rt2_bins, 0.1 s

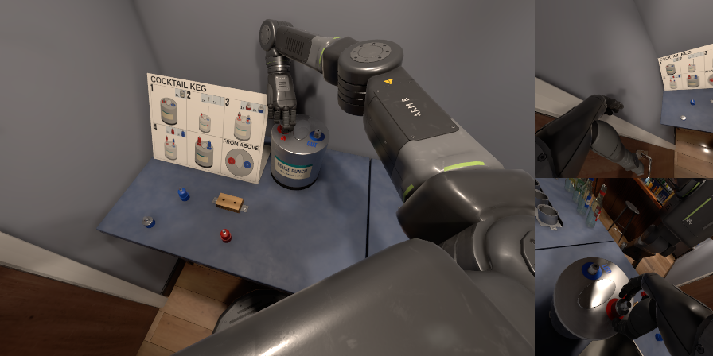R 516 -282 213, 0 2 -100, -97 25 1, 38, tips 15 20 125, 23 73 125, 6 73 125, -10 40 66, -21 39 60. L 345 355 611, 0 0 -100, -100 0 0, 96, tips 15 12 123, 21 -106 124, 4 -106 125, -13 -107 122, -28 -104 102. Base. Head -23 54. Camera 60 -27 662, 53 -23 -81, -40 -92 0

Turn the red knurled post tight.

0 127 128 128 127 128 130 155 128 128 128 128 128 128 128 128 128 128 128 128 128 128 128 128 128 128 128 128 128 0 128 128 128 128 128 128 128 128 128 128 128 128 128 128 128 128 128 128 128 128
